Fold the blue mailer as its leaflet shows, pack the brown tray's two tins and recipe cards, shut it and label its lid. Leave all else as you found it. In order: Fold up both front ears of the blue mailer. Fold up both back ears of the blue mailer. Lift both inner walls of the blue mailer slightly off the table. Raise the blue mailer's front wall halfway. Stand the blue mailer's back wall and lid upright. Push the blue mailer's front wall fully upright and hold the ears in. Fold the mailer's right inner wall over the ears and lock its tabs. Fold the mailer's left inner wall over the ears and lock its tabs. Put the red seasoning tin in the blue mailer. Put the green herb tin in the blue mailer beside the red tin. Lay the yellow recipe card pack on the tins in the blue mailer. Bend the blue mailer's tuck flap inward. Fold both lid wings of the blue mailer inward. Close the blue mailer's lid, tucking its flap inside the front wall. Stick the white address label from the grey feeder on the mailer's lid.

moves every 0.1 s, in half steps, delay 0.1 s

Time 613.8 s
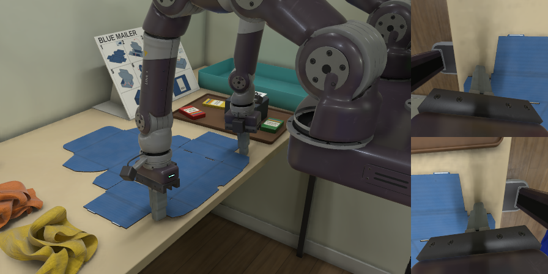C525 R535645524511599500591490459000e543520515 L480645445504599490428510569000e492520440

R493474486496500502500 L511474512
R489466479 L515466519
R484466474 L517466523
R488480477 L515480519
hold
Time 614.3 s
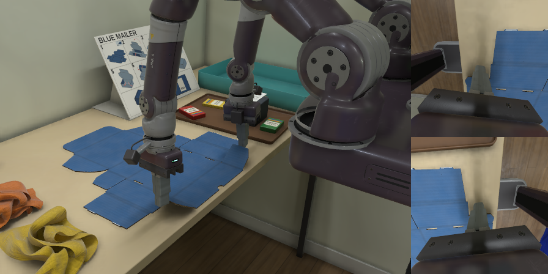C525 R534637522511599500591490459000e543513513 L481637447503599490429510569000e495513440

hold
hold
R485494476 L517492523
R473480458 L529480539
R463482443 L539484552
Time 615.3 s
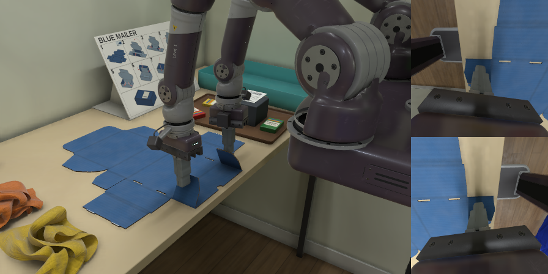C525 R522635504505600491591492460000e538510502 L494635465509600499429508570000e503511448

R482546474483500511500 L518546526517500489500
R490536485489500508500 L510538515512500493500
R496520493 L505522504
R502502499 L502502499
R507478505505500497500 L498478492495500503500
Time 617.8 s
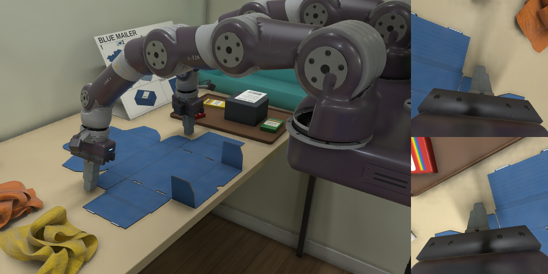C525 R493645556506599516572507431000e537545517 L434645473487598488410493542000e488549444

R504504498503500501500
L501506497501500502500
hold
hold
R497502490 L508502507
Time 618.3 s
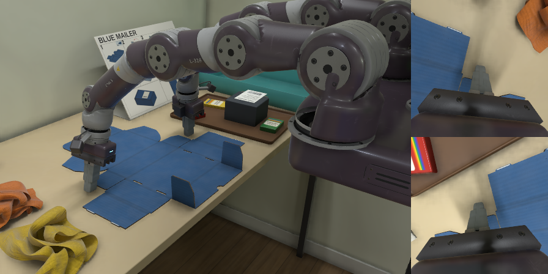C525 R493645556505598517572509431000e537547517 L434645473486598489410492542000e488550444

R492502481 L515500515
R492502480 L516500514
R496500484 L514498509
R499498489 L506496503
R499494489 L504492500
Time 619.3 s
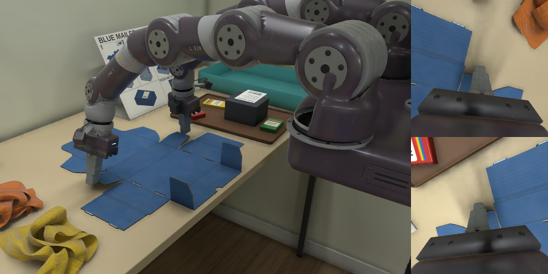C525 R490640552506598518572508431000e535542514 L436640474485598488410491542000e489544445

R511502512489500508500 L492502480511500492500
R513524516485500510500 L490524481513500491500
R508536507485500510500 L497538490515500490500
R497528490 L508528507
R490508481 L516508517
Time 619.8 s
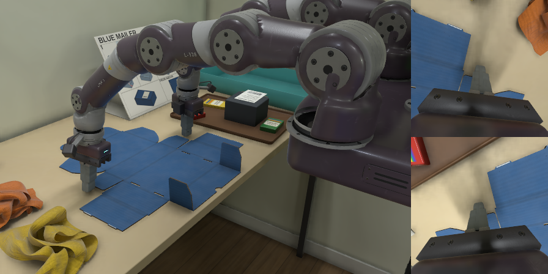C525 R491645553499600507572506431000e537544519 L434645471493600498409494541000e485546440

R492494481 L514496513
R496490488 L508490507
R495480487 L509480509
R493472486 L510472511
R489466479 L516464517
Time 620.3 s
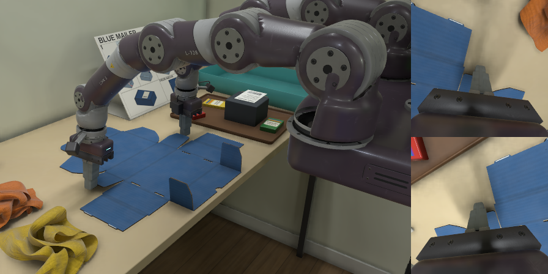C525 R490643552500600508572506431000e537543517 L435642473492600497409494541000e486546441

R486464473 L520464521
R488478477496500502500 L516478518
hold
R497506490
hold
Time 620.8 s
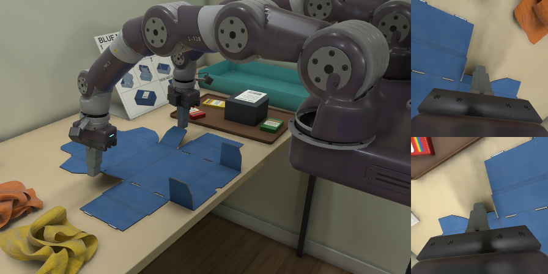C525 R488636549499600508572506431000e536537516 L437635476491600498409493542000e487539443

R496504488 L511504508
R487494475 L518492522
R473482458 L530482536
R466484443 L540486551
R461494439496500502500 L541494557503500496500
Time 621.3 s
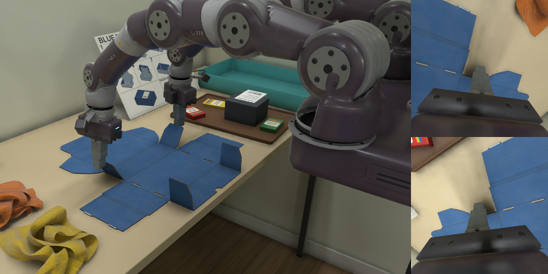C525 R485633544499600508572506431000e534534514 L440632481492600498409493542000e488536445

R461502439489500508500 L541504557511500492500
R464516440482500514500 L542516555519500488500
R470534448479500516500 L538534546522500486500
R477544460480500513500 L530546536520500487500
R486546473483500511500 L519548524517500489500
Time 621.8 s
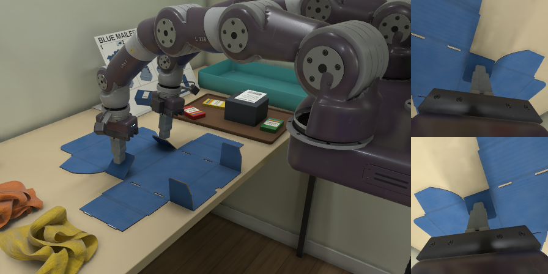C525 R476637530492600497571504430000e531538508 L449636494499600508409496541000e492540450

R493538486489500508500 L511540512511500492500
R499522494 L506522503
R504502498 L504502498
R507478505505500497500 L500478491496500505500
R512452514513500491500 L492450484489500508500
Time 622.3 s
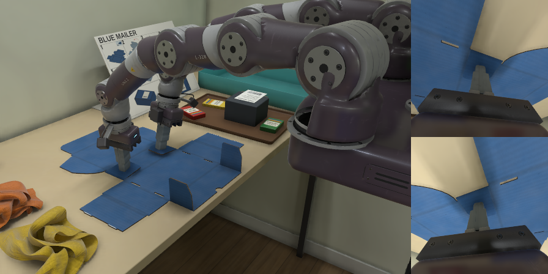C525 R473644527487598489571502430000e532547509 L452643498505599516409498541000e492550449

R518434522517500489500 L485432476483500511500
R527430529519500488500 L482430466481500512500
R531436538519500488500 L477436456481500512500
R537448544517504489500 L473446449483496511500
R549470537511528492500 L484468440489472508500
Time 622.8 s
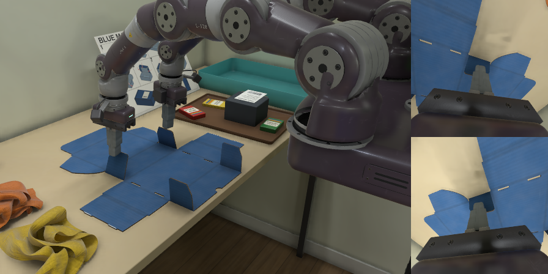C525 R478629534495600502572505430000e532531508 L447629491496600504409495541000e492533449

R560490525507552496500 L501488434495448507500
R566498517504562500500 L509498432498438505500
R569498516505566502500 L511498431498436505500
R568500518505564502500 L511500431498436505500
R566502517504564500500 L509502432498436505500
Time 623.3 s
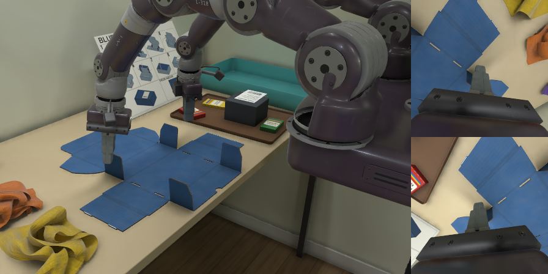C525 R495626541501599510530510405000e536520511 L446625473491599495401490493000e491521444

R565508520505564502500 L507508431499436507500
R562512524506564503500 L503512433502436508500
R564514527507564505500 L500514432502436508500
R562516528507564505500 L497514434503438510500
R563518530507564505500 L496518432503436510500
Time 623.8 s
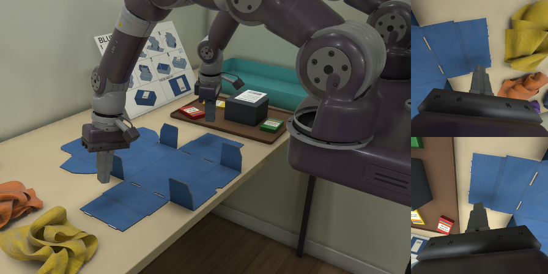C525 R512629548504599514471515405000e542516516 L447629455489599490423485438000e489516437

R559520530507560505500 L497520434502438508500
R549534524505546504500 L496532446501454506500
R535546520504530503500 L495544460501470506500
R523552517503516501500 L493552474
R513550511 L494552485500496500500
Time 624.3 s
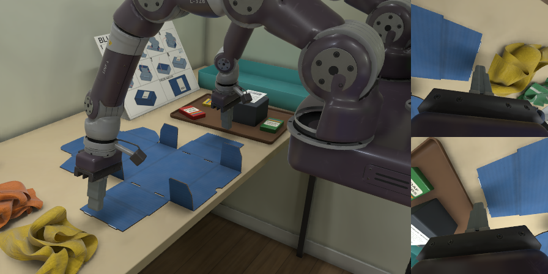C525 R524638555507598516434517427000e547521522 L445638441487598487456483412000e485521430

R507538505 L496540493
R503524501 L501524497
R501512497 L504510498
L504504498
hold
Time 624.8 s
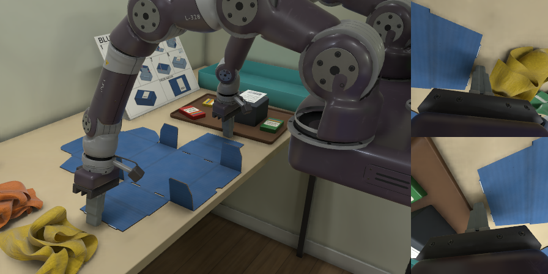C525 R525645556507598517433517428000e547528524 L444645439487598488457483411000e483529430

hold
R499506489 L511502503
R496502480 L517500507
R494502476 L517500511500502500500
R496502480 L514498509
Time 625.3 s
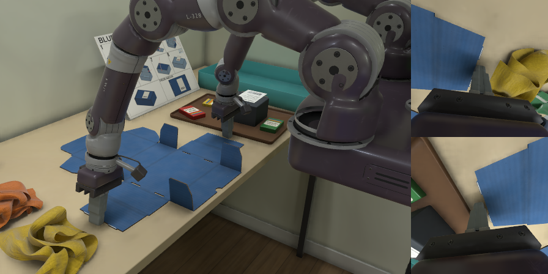C525 R524645554507598517433517427000e546528523 L445645440487598487457483412000e484529430

hold
R499502489
R499500489 L505496504
R499494489 L505492504
R499482489 L505480504
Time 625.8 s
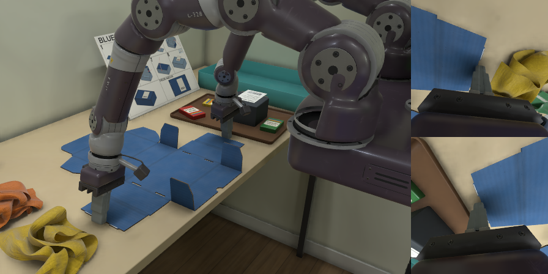C525 R524645553508598517434518427000e545528522 L446645441487598487456482412000e485528431

R496466488 L508466507
R491454482496500505500 L514452513505500497500
R484446474490500507500 L519444524508498494500
R474442459487500509500 L527442538513498491500
R469442449485500510500e501472488 L534444548515500490500e510446511
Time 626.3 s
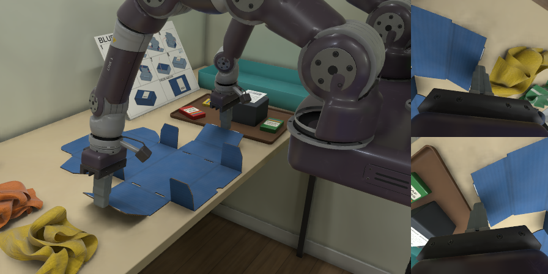C525 R522634550505599514433514427000e546519521 L448634444489599490456486411000e486519431

R465452446487500509500 L535454549511500492500
R469462453492500506500 L530462545509500495500
R482478471 L518476526505500497500
R497490490 L505490506
R516496517 L490496481
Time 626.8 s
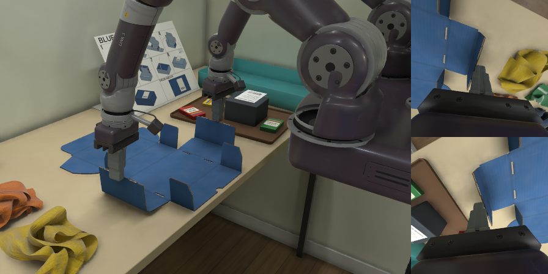C525 R515625540500600507433505426000e546510514 L455624454494600497455495411000e490509434

R526490536 L478490462
R525466534 L479466464
R523446517498500501500 L490446481500504500500
R530452471491496500500 L520448521501524497500
R537472429484492499500 L546462562503548494510
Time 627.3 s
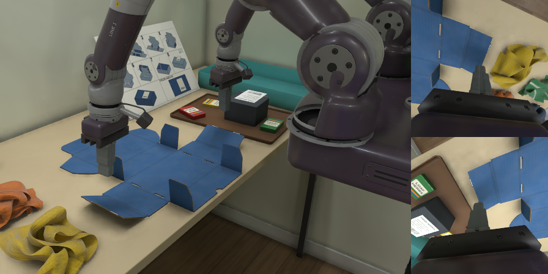C525 R520618546499600505433504426000e551504517 L451617448494600498453495412000e490504429

R542484408481492499500 L557478578504560491507
R542490403481492499500 L554490578505562493514
R538496401479490500500 L553500574508562494500
R534502401479490502500 L550506569509562495515
R532508397477492503500 L551512566512562496500
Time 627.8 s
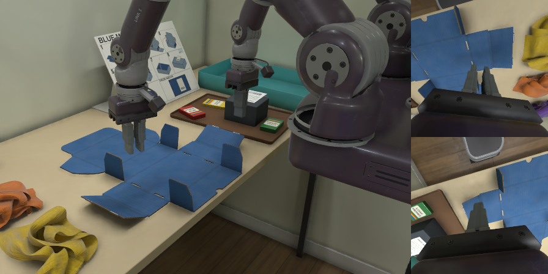C525 R531615521500599489439491421000e555495511 L465613468500600504414502450026e497500438

R530510398476492501500 L551512568512562496510
R528514404476492501500 L551514568512562496500
R522520414479492502500 L552516570512562496513
R511538447486494503500 L554526573513560500500
R499554480 L557536578516560501513
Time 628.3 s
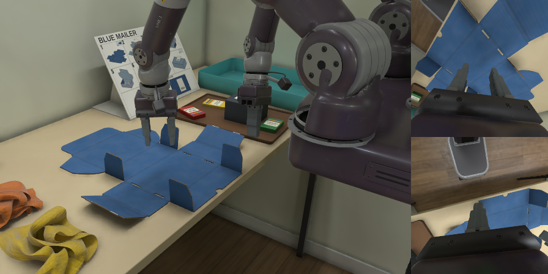C525 R538619497500596471445476420000e555497505 L479617486507599511400507505049e502505447

R493564499 L561546581519560501500
R491562505 L561552581521558500506
R495538503 L549556567516548501500
R499512498 L536558547512534501500
L521564523509518500500
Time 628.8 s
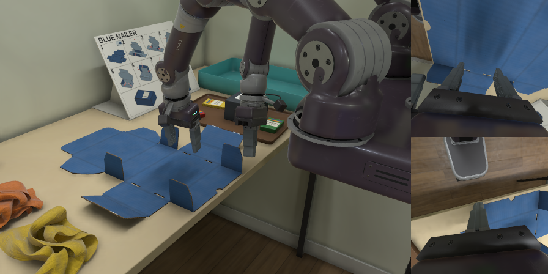C525 R536632497500595469446474420000e550510507 L492629505513597519413502549067e508519457

L507564505
L502542499
hold
hold
hold
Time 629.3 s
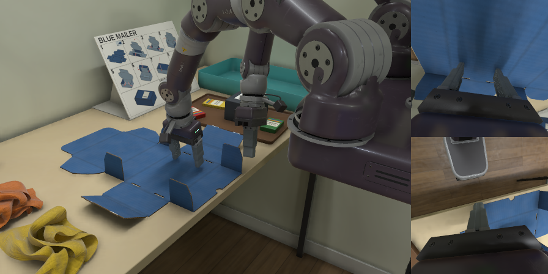C525 R536633497499595469446474420000e550510507 L494641508515597521417500556067e508531460

hold
hold
R501496497
hold
hold
hold
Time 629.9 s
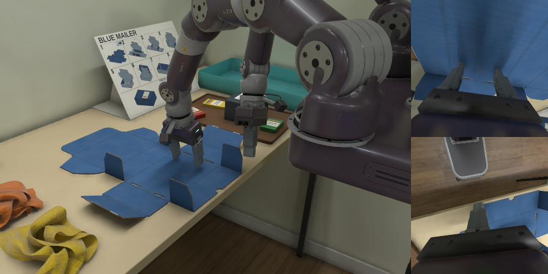C525 R536632497499595469446474420000e550510507 L494641508515597521417500556067e508530460

R503500494 L501510493500502500500
R503502492499502498500 L499520489
R497502495 L500524491
R494500501 L500522496
R489498506 L502520495500500500500
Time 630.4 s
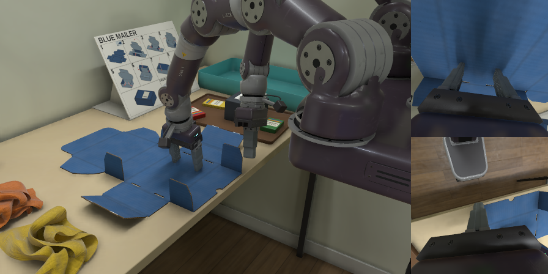C525 R536633496500595469445474421000e550511507 L494644507514597522418500557066e508533460

R487496509
R485488510
R481480512
R474476516
R466476522
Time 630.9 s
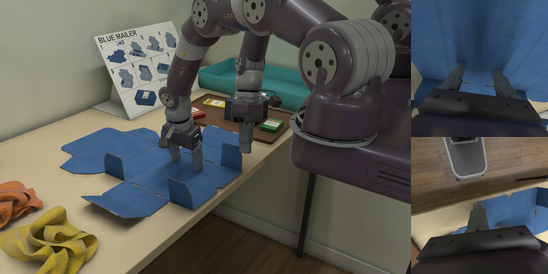C525 R533630499500595468445474421000e549509507 L494644507514597522418499557066e508533460

R457478530
R448482534
R443490537
R441500538
R446514535
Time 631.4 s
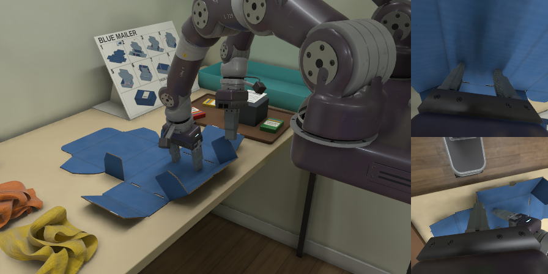C525 R522624506500595468445474421000e547507509 L494644507514597522418499557066e508533460

R451522532
R459528526
R466530520503500501500
R469528519506502508500
R470528516509504513500
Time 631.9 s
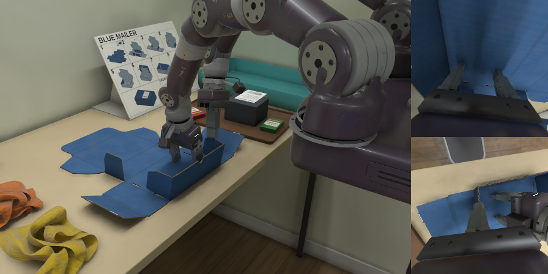C525 R511627514499595469445474421000e543515512 L494644507514597522418499557066e508533460

R480520508507502510500
R492510502
R512492489497498495500
R534468475491496487500
R544452468
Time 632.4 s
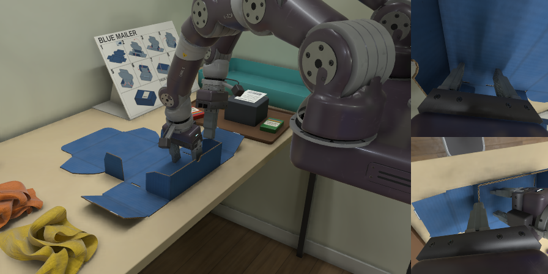C525 R510627515497596471445474421000e543515512 L494644507514597522418499557066e508533460

R533450473
R486468507499500498500
R435490543499500498500 L502520495
R406500563505502506500
R401502566514506518500
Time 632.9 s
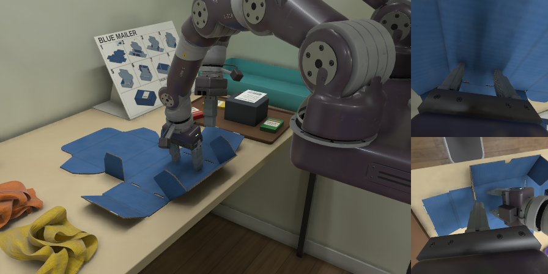C525 R506619517499595469445474421000e544510512 L494644507514597522418499557066e508533460

R401500566517508523500
R401500566518508525500
R400500568518508526500
R403502565517508527500
R420516554514506522500
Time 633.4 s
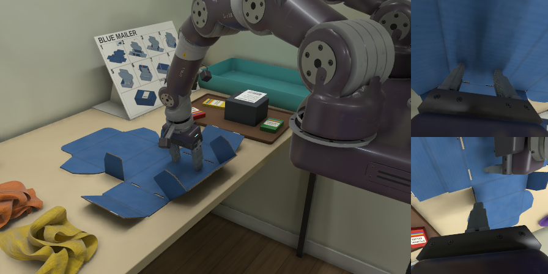C525 R480620535478596484445474421000e539522515 L494644507514597522418499557066e508533460

R442532540510504515500
R466554520507504510500
R486564507
R496544500
R497516499
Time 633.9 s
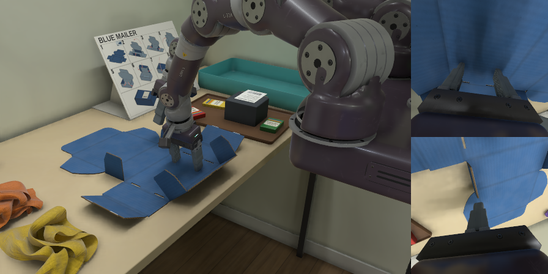C525 R470632542470595490445474421000e537540517 L494644507514597522418499557066e508533460

hold
hold
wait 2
R497502499
R496502502
hold
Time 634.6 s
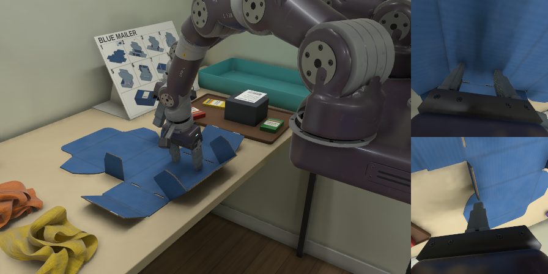C525 R469633542469595491445474421000e537543516 L494644507514597522418499557066e508533460

hold
R499500498
hold
R501500497
R506502495
R510500493
R510496493
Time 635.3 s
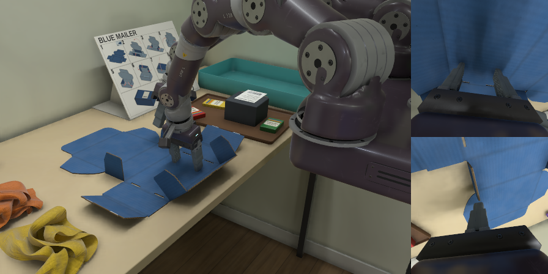C525 R470633542469595491445474421000e537542516 L494644507514597522418499557066e508533460

R511492492
R513486491
R518482486
R524476481
R534476475
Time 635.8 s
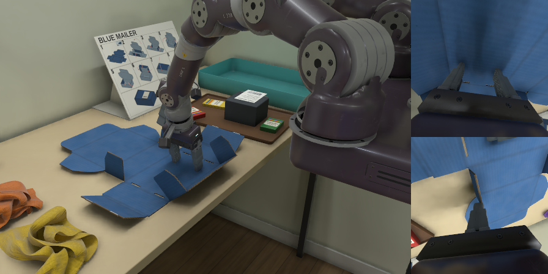C525 R473630540468594491445474421000e538534516 L494644507514597522418499557066e508533460

R542478469
R548486466
R551494464
R551506464497498495500
R548516463493496490500
